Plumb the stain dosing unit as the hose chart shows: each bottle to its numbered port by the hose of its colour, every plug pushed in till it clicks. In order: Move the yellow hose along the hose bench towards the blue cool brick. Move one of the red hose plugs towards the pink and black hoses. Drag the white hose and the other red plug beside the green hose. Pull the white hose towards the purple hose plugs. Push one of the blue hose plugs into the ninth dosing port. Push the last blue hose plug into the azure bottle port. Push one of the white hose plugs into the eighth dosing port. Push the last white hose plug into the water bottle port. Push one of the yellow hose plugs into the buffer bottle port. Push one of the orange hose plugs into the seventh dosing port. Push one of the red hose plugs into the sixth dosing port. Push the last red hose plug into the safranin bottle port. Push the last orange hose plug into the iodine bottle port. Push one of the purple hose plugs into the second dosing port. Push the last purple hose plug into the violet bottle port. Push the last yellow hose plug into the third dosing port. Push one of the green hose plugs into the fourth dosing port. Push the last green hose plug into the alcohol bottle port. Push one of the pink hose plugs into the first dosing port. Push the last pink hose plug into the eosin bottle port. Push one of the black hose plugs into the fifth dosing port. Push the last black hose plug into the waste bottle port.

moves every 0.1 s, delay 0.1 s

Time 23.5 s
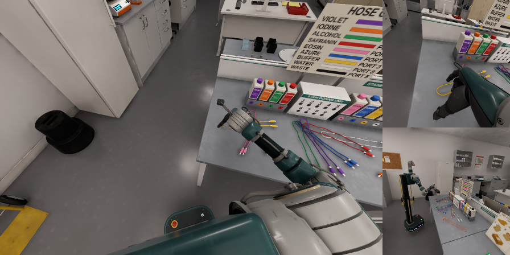C556 R545646361472592526571501571054t515497625i515589624m506543574r490540566l479539560e595609265 E485556

R500515499492529495500t500507496i501489486e461522521
R500515499492529496500t500508490i501490489e462516522
R500515499492527496500t501511483i502490495
R499517499493522497500t501510486i501491499
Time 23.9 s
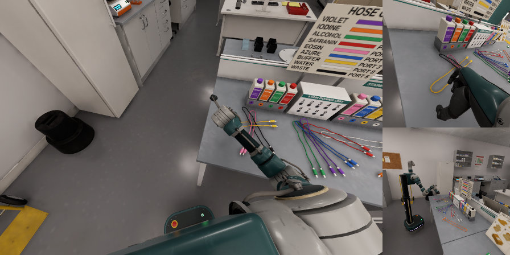C556 R546653360488596524593502537035t515509618i516575608m506543574r490540566l479539560e580619272 E485556

R499518498495515498500t501511491i501495500
R500513498498508499500t501510497i501495500
Rt501509499i500499500
Rt500504498i501493497m500500499r500500499l500500499
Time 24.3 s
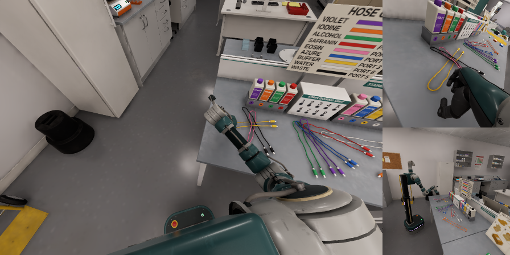C556 R547659360494598520598502519018t517522606i518567608m506543574r490540566l479539560e570622276 E485556

Rt500497500i500499500m500501500r499500500l500499500
Rt500501500
Rt500503501m500500501r500500501l500500501
hold
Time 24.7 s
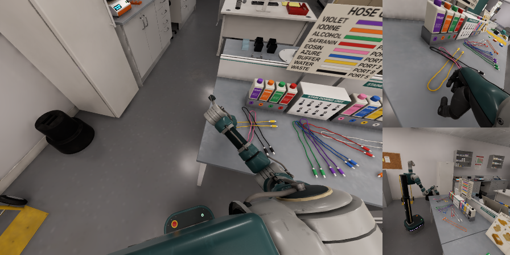C556 R547659360495598520598502519015t517524606i518566608m506544574r490540566l479539559e570622276 E485556

Rt500507497i501492496m500500499r500500499l500501499
Rt501501500i499500500m500500499r500501500l501500500
Ri499502501r500501500
Rm500500501r500500501
